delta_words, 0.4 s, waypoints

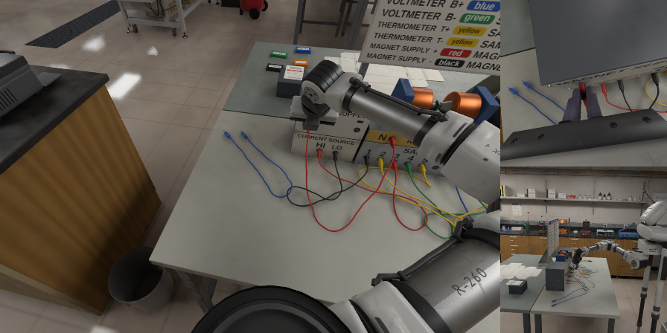R 168 449 550, 11 87 48, 98 -1 -21, 11. Base. Head 12 49. Camera 594, 0 75 66, 100 0 0

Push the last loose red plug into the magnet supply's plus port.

R up 1 near 1 tipaway 1 open 11 B500500500 E501499
